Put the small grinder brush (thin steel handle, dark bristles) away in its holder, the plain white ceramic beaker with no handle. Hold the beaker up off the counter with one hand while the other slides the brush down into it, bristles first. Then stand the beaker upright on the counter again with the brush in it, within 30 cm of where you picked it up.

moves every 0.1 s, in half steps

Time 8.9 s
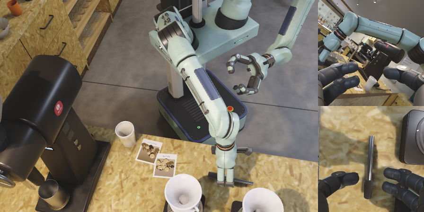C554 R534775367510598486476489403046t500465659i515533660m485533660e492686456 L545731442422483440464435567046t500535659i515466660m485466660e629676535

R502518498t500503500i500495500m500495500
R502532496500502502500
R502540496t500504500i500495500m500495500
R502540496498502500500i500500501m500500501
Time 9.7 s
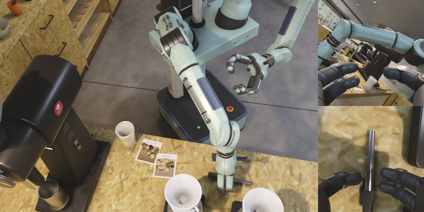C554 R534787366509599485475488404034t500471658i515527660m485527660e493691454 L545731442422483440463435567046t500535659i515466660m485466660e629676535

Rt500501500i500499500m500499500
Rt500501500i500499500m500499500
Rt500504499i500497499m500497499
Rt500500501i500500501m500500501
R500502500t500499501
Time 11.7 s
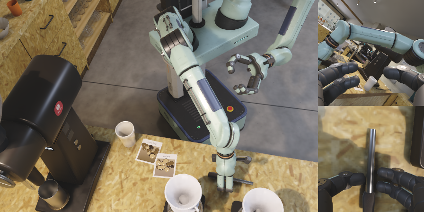C554 R534788366509599486475488404022t500477659i515521660m485521660e493692453 L545731442422483440463435567046t500535659i515466660m485466660e629676535

Rt500502500i500495500m500495500
Rt500503500i500495500m500495500
Rt500504500i500495500m500495500
Rt500504500i500495500m500495500
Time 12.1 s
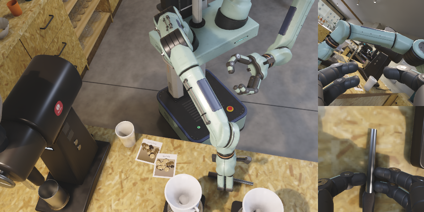C554 R534788366509599485475488404013t500480659i515515660m485516660e493692453 L545731442422483440463435567046t500535659i515466660m485466660e629676535

Rt500501499i500499499m500499499
Rt500505496i500496497m500496497
Rt500509494i500493495m500492495
Rt500511493i500491495m500491495
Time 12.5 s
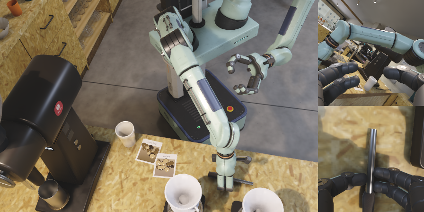C554 R534789366509599486475488404010t500482658i515514659m485515660e493692453 L545731442422483440463435567046t500535659i515466660m485466660e629676535

Rt500510494
Rt500511495i500491496m500490496
hold
hold
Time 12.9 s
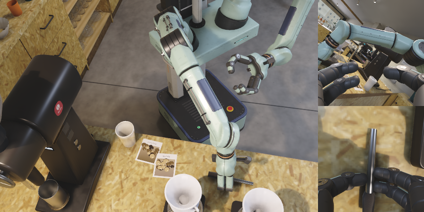C554 R534789366509599486475488404009t500482658i515514659m485514660e493692453 L545731442422483440463435567046t500535659i515466660m485466660e629676535

R500494500 L496500498
R500486500 L491500493
R498474502500502498500 L483502487500500502500
R492464507500502496500 L477502481502498504500
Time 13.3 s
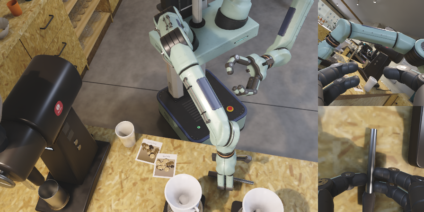C554 R534787366509599485475488404009t500482658i515514660m485514660e493691454 L544731441422483440464435567046t500535659i515466660m485466660e628677533

R479454517499504492500 L468504474502498504500
R464448528497506486500 L460504467502498504500
R448444539495508480500 L453504463502496506500
R439444550494510474500 L451504461502496506500
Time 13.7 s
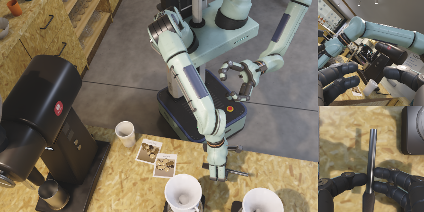C554 R529777370516597483470488405009t500482658i515514660m485514660e482678461 L537732434423481439465433565046t500535659i515466660m485466660e623681527

R434444556492512472500 L449506459502496506500
R432444557492512470500 L449506457502496506500
R434446556494510472500 L451504459502496506500
R435448554494510472500 L453504459502496506500
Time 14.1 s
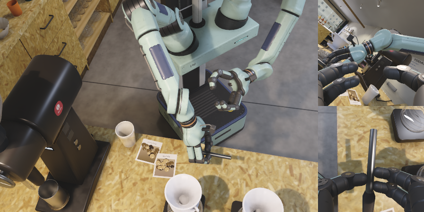C554 R515765381533591475460489409009t500482658i515514660m485514660e462664477 L526733425425479437467430564046t500535659i515466660m485466660e615686520

R439450550494510474500 L455506461502496506500
R441454548494508476500 L456506465502496506500
R445456546494508476500 L460504467
R445456546494508476500m500490494 L464502470502498504500
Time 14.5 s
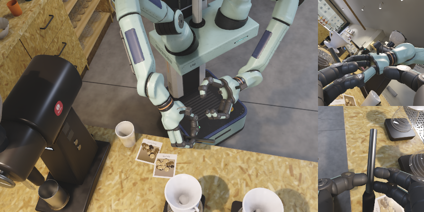C554 R501753393548581467451493413009t500482658i515514660m485514660e451656493 L516734416427476435469428562046t500535659i515466660m485466660e607692514

R445456546494508476500 L466502472502498504500
R447458546494508476500 L470504474502496504500
R449460543494508476500 L474504476
R458466533497506482500 L479502483500498502500
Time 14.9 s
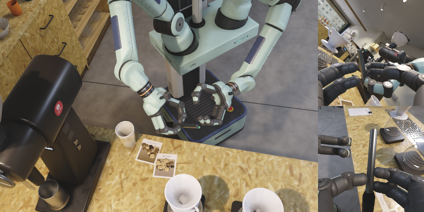C554 R490744403558571460445498417009t500482658i515514660m485514660e449650507 L509735410429475434470426560046t500535659i515466660m485466660e601696510

R473476522497504488500 L487500489
R487490511
R496496502500500496500
R500500500
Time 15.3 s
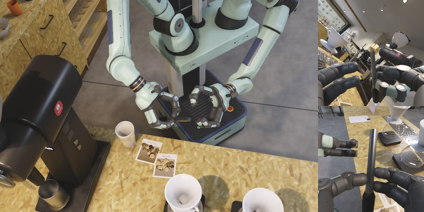C554 R486741406561567457443500418009t500482658i515514660m485514660e450648511 L507735409430475434470426560046t500535659i515466660m485466660e599697510

hold
hold
L496498496502500502500t500497500i500504500m500504500
L490496493t500496500i500505500m500505500
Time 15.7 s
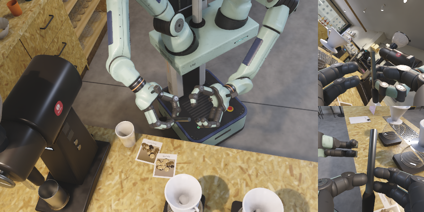C554 R486741406562566458443500418009t500482658i515514660m485514660e450648511 L507735409430475434470426560045t500535659i515467660m485467660e599697509

L479490483
L470486476502500500500t500495499i500505500m500505500
L466484472502500502500t500498499i500501500m500501500
L466486472502500502500t500501500
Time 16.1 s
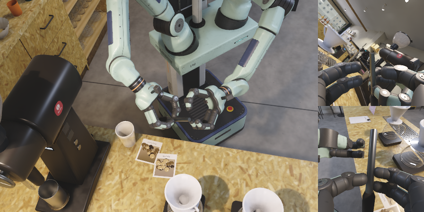C554 R486741406562566458443500418009t500482658i515514660m485514660e450648511 L501732404430475434471425559035t500530658i515472660m485473660e594698508

L472488474t500498500i500501500m500501500
L476488477t500498499i500503499m500503499
L481492483t500499500i500500501m500500501
L487496489i500500501m500500501
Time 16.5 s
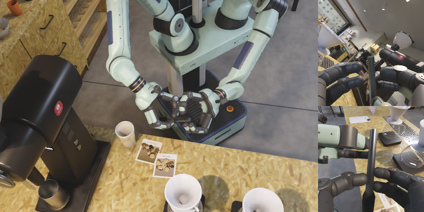C554 R486741406562566458443500418009t500482658i515514660m485514660e450648511 L496730399430475433471424559032t500529658i515474659m485474659e589700507

L494498494t500496499i500503499m500503499
Lt500499501i500501500m500501500
hold
Lt500501501
Li500501500m500501500
Lt500496500i500504500m500504500
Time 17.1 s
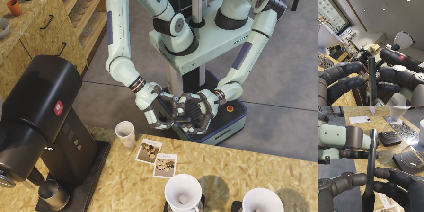C554 R486741406562566458443500418009t500482658i515514660m485514660e450648511 L495730398430475433471424559031t500528659i515474660m485474660e588701507

Lt500495500i500505500m500505500
Lt500495500i500505500m500505500
Lt500496500i500505500m500505500
Li500505500m500505500
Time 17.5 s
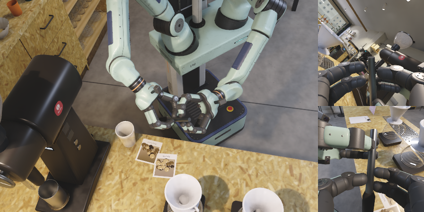C554 R486741406562566458443500418009t500482658i515514660m485514660e450648511 L495730398430475433471424559020t500522659i515480660m485480660e588701506

Lt500497500i500505500m500505500
Lt500497500i500505500m500505500
Lt500496500i500505500m500505500
Lt500496499i500505500m500505500
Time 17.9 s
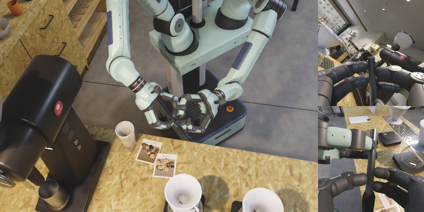C554 R486741406562566458443500418009t500482658i515514660m485514660e450648511 L495730398430475433471424559012t500519659i515485660m485485660e588701506

Lt500499499i500501500m500501500
Lt500495496i500503497m500504497
Lt500491494i500507495m500507495
Lt500488493i500509495m500509494
Lt500489494i500508496m500509495
Lt500489494i500509496m500510495
hold
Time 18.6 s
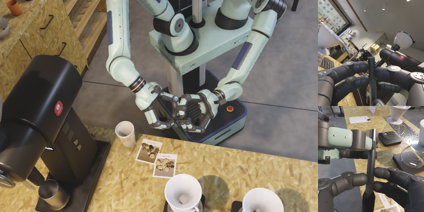C554 R486741406562566458443500418009t500482658i515513660m485514660e450648511 L495730398430475433471424559008t500517658i515487659m485487659e588701506

hold
Rt500507497i500494497m500493496
Rt500502499i500498499m500498499
Rt500499500i500501500m500501500
R500498500502498500500
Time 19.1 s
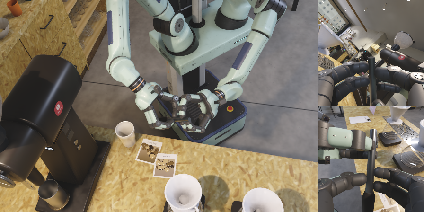C554 R486741406562566458443500418011t500481658i515514660m485515660e450648511 L495730398430475433471424559008t500518658i515488659m485487659e588701506

Rt500499500i500501500m500501500
R500500500500500500500i500501500
R500500502498502500500t500497499i500504499m500503499
Rt500493500i500508500m500508500
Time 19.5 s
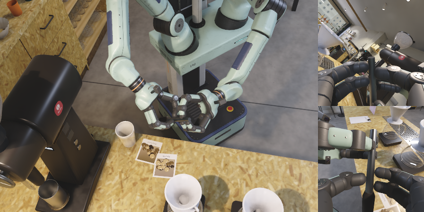C554 R486741406562566458443500418017t500478658i515517659m485517660e450648511 L495730398430475433471424559008t500518658i515488659m485487659e588701506

R496496502t500489500i500511500m500511500
R492490505t500489501i500512501m500512501
R485482511t500490502i500512500m500512500
R477474518t500490507i500512505m500512505
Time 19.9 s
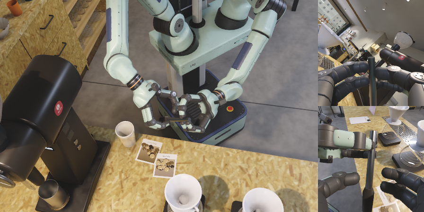C554 R484738407562566457443500418044t500465660i515531660m485531661e451647512 L495730398430475433471424559008t500518658i515488659m485487659e588701506

R469466522t500489511i500512510m500509508
R466462524t500489515i500508512m500511514
R462462527500502500500t500489511i500507511m500511513
R462466527498502500500t500490506i500507507m500510508
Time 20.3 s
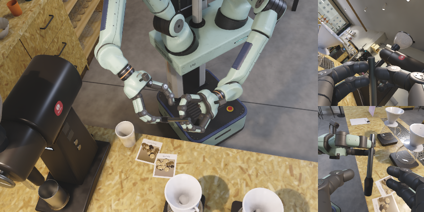C554 R477731412561566457442500418069t500452675i515543673m485545675e454644518 L495730398430475433471424559008t500518658i515488659m485487659e588701506

R456480529496506498500t500490502i500513505m500510504
R450496531492512495500t500490500i500513503m500510501
R440514534487518491500t500494499
R434530536485522489500
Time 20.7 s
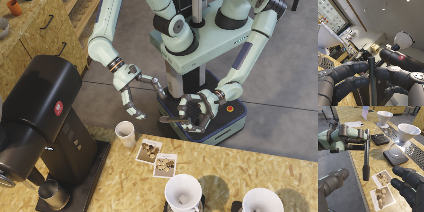C554 R465731419559560446434497425095t500440676i515557678m485557678e458642524 L495730398430475433471424559008t500518658i515488659m485487659e588701506

R432542536483526487500m500502500
R434548534483528487500
R436552530485528489500t500500501
R438558528487528491500
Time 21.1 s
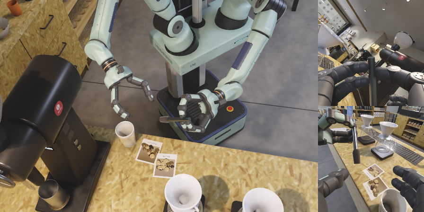C554 R450741425551548428420495440096t500440676i515558678m485558678e455643523 L495730398430475433471424559008t500518658i515488659m485487659e588701506

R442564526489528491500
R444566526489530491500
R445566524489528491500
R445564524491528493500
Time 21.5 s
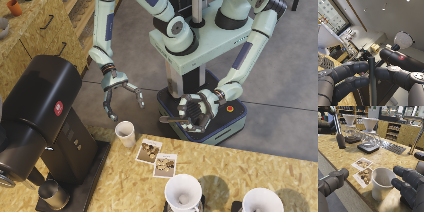C554 R438754430537538416409497458096t500440677i515558678m485558678e445648517 L495730398430475433471424559008t500518658i515488659m485487659e588701506

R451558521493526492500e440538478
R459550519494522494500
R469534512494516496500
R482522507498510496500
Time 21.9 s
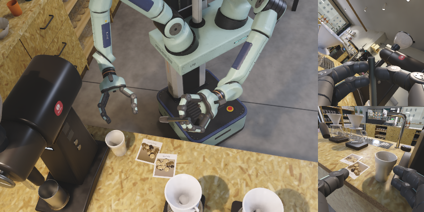C554 R429764433526533409404499472096t500440677i515558678m485558678e434655513 L495730398430475433471424559008t500518658i515488659m485487659e588701506

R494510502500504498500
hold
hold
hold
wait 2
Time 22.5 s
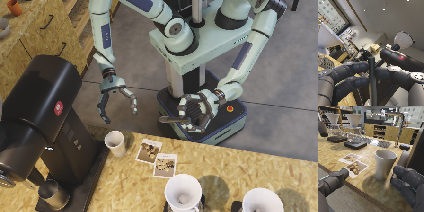C554 R429764434526533409404500473096t500440677i515558678m485558678e432656512 L495730398430475433471424559008t500518658i515488659m485487659e588701506

R502498502
hold
hold
hold
R497504488500506500500t500502500i500499500m500498500
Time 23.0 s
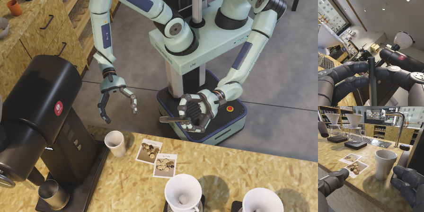C554 R429764434526533409404500473096t500440677i515558678m485558678e433656512 L495730398430475433471424559008t500518658i515488659m485487659e588701506

R494508476500514500500t500505500i500496500m500495500
R489516459500524500500
R485522447500530502500i500496500m500495500
R486526441500528500500t500502500i500496500
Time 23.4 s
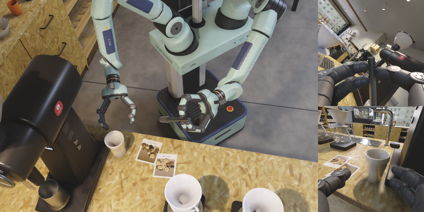C554 R426767426512533406401500488087t500444677i515554678m485553678e432658509 L495730398430475433471424559008t500518658i515488659m485487659e588701506

R488526439500522500500t500502500
R492522440500514502500t500501500i500499500
R496520446t500506500i500496500m500495500
R499516454502502500500t500501500i500499500m500499500
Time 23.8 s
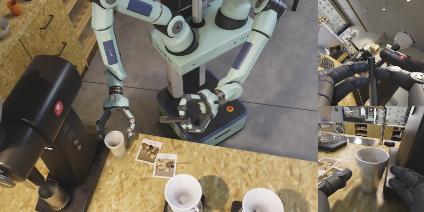C554 R424773412502533406400500498080t500448677i515551678m485550678e429664501 L495730398430475433471424559008t500518658i515488659m485487659e588701507

R497510460m500501500
R500506472i500501500m500502500
R501504482
R499502492 Lt500490495i500509495
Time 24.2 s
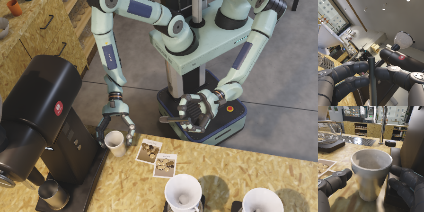C554 R424774406502533406400500498082t500447677i515551678m485551678e429666498 L495730398430475433471424559008t500518658i515488659m485487659e588701506

R500500498
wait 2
Rt500503500i500497500m500497500
Rt500505499i500495499m500495499
Rt500505500
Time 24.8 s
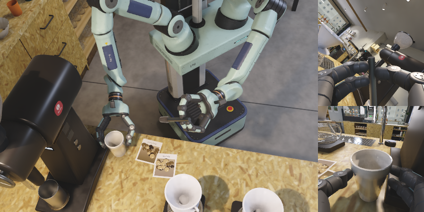C554 R424774406502533406400500498075t500450677i515548678m485548678e429666498 L495730398430475433471424559008t500518658i515488659m485487659e588701506

Rt500505497i500495496m500495496
Rt500505494i500494492m500494492
Rt500505493
Rt500500499m500496492
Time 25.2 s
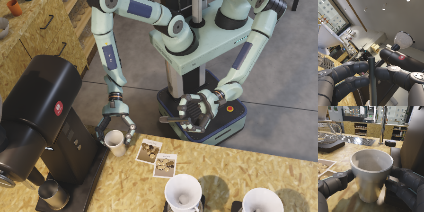C554 R424774406502533406400500498064t500455671i515543671m485541670e429666498 L495730398430475433471424559008t500518658i515488659m485487659e588701506

Rt500498503i500501502m500496492
Rm500495493
Rm500497497
Rt500509497i500493497m500497501
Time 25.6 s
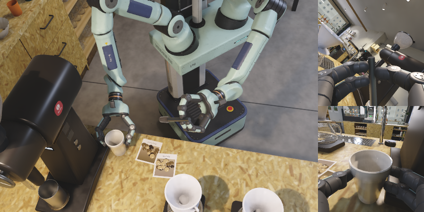C554 R424774406502533406400500498065t500453674i515543673m485536663e429666498 L495730398430475433471424559008t500518658i515488659m485487659e588701506

Rt500516495i500488496m500494501
Rt500521493i500485495m500489499
Rt500519495
Rt500519494i500485495m500487496
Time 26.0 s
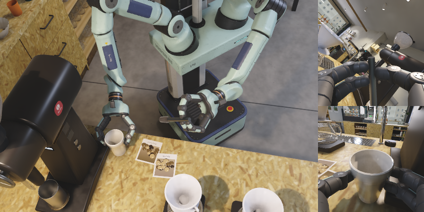C554 R424774406502533406400500498060t500457672i515541671m485536664e429666498 L495730398430475433471424559008t500518658i515488659m485487659e588701506

hold
Rt500518494
hold
hold
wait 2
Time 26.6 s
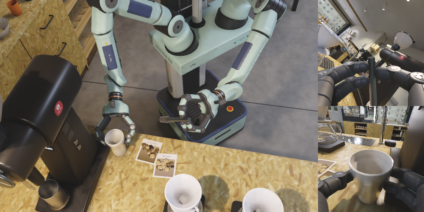C554 R424774406502533406400500498060t500456671i515541670m485536664e429666498 L495730398430475433471424559008t500518658i515488659m485487659e588701506

hold
hold
R498492502 L492492503498502494500
R500484502 L480484505495504488500
R506468504500498500500 L461468511490508477500
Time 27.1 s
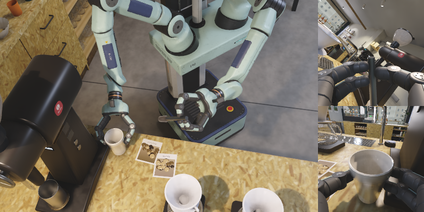C554 R424772406502534406400500498060t500456671i515541670m485536664e430665498 L492728399427478436468428561008t500518658i515488659m485487659e587699507

R514458505500492500500i500487496m500488495 L443456514486510467500
R531450508500482502500 L425440515479512457500
R545450513502474502500 L413432516475514450500
R563456518504464502500 L411426514473514450500
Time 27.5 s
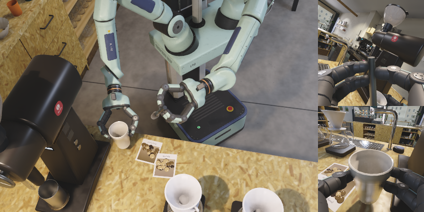C554 R432762409515535407401499484060t500456671i515541670m485536663e436658505 L475716402416493446455452575008t500518658i515488659m485487659e577690511

R575466519504458502500 L415428512475512452500
R571474517504458502500 L416444509479508459500
R559480514504464500500 L420460507484506471500
R543486511502474500500 L434486506491504483500
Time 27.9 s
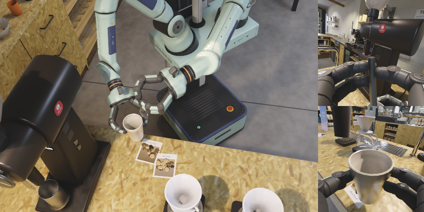C554 R447758412539538416409499458060t500456671i515541670m485535662e440653509 L457705404413509451451476584008t500518658i515488659m485487659e561686516

R528490506502484500500 L450502503495502492500
R514496503500492500500 L468508502
R504498502500496500500 L480506503
hold
